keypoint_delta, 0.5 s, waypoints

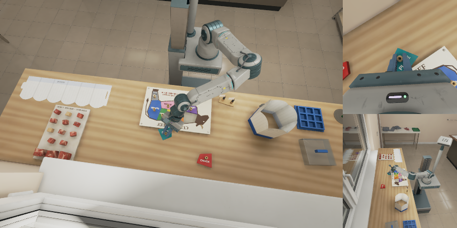R -30 879 203, -37 79 -49, -80 0 60, 14. Base. Camera 1827, 0 94 34, 100 0 0

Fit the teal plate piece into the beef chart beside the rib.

R587500639449500541482500532 B500500500
